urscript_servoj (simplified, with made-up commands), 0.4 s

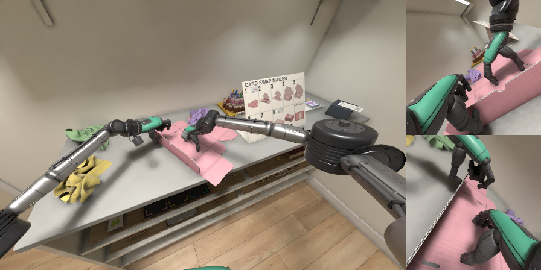R joints 86 24 -96 74 66 -42 25, 622 -9 17, 2 0 -100, 82 57 1, 78, tips 15 0 124, 21 93 125, 4 93 125, -12 94 122, -27 95 107. L joints 54 36 -46 76 86 -38 -38, 658 118 59, 29 -31 -90, -61 67 -43, 29, tips 15 -16 107, 16 -78 107, 6 -44 74, -10 -40 66, -21 -39 60. Torso joints 230. Base. Head -6 33. Camera 146 -9 489, 75 -9 -66, -10 -99 1
right: servoj([1.5020, 0.4152, -1.6677, 1.2894, 1.1526, -0.7327, 0.4412])
right: rq_move(49)
right: set_thumb([0.015, 0.000, 0.124])
right: set_index([0.021, 0.093, 0.125])
right: set_middle([0.004, 0.093, 0.125])
right: set_ring([-0.012, 0.094, 0.122])
right: set_little([-0.027, 0.095, 0.107])
left: servoj([0.9406, 0.6255, -0.8063, 1.3225, 1.5004, -0.6583, -0.6654])
left: rq_move(177)
left: set_thumb([0.015, -0.016, 0.107])
left: set_index([0.016, -0.078, 0.107])
left: set_middle([0.006, -0.044, 0.074])
left: set_ring([-0.010, -0.040, 0.066])
left: set_little([-0.021, -0.039, 0.060])
set_torso([0.230])
set_base([0.000, 0.000, 0.0000])
set_head([-0.1017, 0.5789])

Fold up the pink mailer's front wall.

right: servoj([1.4808, 0.4034, -1.6756, 1.2604, 1.1607, -0.7137, 0.4187])
right: rq_move(45)
right: set_thumb([0.015, 0.004, 0.124])
right: set_index([0.022, 0.093, 0.125])
right: set_middle([0.004, 0.103, 0.125])
left: servoj([1.0201, 0.4748, -0.8529, 1.1169, 1.5105, -0.6361, -0.7382])
left: rq_move(181)
left: set_thumb([0.015, -0.017, 0.105])
set_torso([0.229])
set_base([0.000, 0.000, -0.0002])
set_head([-0.0993, 0.5791])
